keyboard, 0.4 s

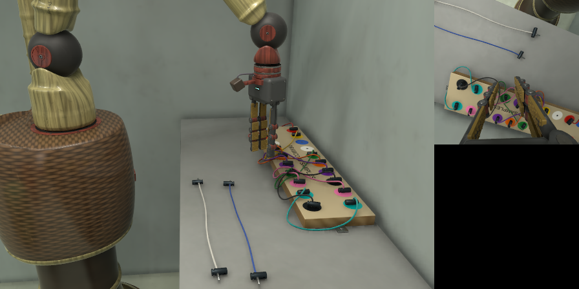R 119 354 868, 1 100 0, -46 1 89, 40. Base. Camera 475, 0 37 93, 100 0 0

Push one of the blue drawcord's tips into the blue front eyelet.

> a53 f18 w6 q42
